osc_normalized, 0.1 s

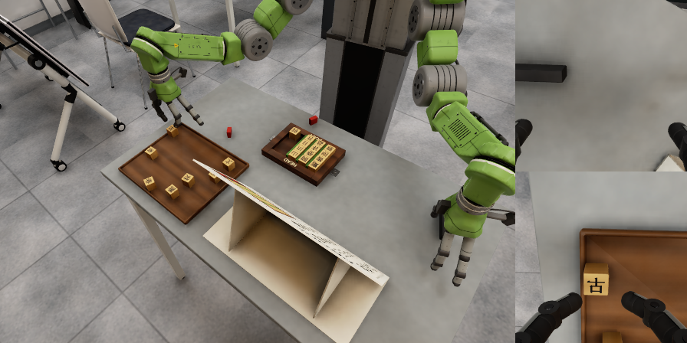R 449 -419 68, 0 1 -100, 9 100 1, 126, tips 18 -91 136, 18 104 128, -18 25 146, -18 -25 146. L 473 405 63, 0 0 -100, 97 25 0, 126, tips 18 99 131, 18 -103 128, -18 -68 146, -18 68 146. Base. Camera 986 283 782, -51 -38 -77, -53 85 -6

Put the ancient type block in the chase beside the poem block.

[-0.005, -0.011, -0.002, 0.001, -0.002, -0.014, -1.00, 0.000, 0.000, 0.000, 0.000, 0.000, 0.000, 0.000, 0.000, 0.000, 0.000, 0.000, 0.000, 0.000, 0.000, 0.000, 0.000, 0.000, 0.000, -1.00, 0.000, 0.000, 0.000, 0.000, 0.000, 0.000, 0.000, 0.000, 0.000, 0.000, 0.000, 0.000, 0.000, 0.000, 0.000]
